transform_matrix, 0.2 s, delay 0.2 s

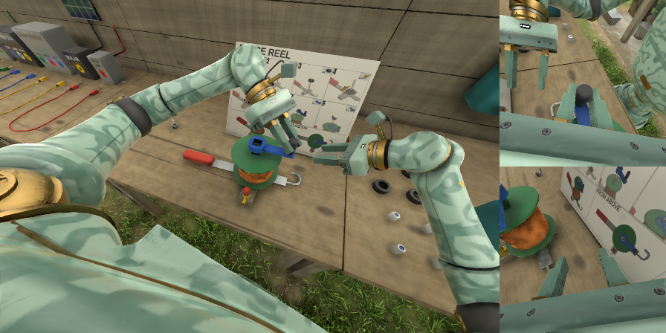R 540 -1 88, 16 80 -58, 98 -20 0, 48. L 450 76 168, -30 -77 -56, -94 35 1, 20. Base. Camera 160 35 454, 53 28 -80, 47 -88 0
right matrix: 0.119 0.980 0.161 0.540 0.568 -0.201 0.798 -0.001 0.814 -0.003 -0.581 0.088; gripper: 0.048
left matrix: -0.190 -0.935 -0.298 0.450 -0.532 0.353 -0.770 0.076 0.825 0.012 -0.565 0.168; gripper: 0.020
base: 0.000 0.000 0.000

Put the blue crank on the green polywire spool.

right matrix: 0.119 0.980 0.162 0.540 0.568 -0.201 0.798 -0.001 0.814 -0.003 -0.580 0.088
left matrix: -0.190 -0.936 -0.298 0.450 -0.533 0.353 -0.769 0.076 0.825 0.013 -0.565 0.157; gripper: 0.001
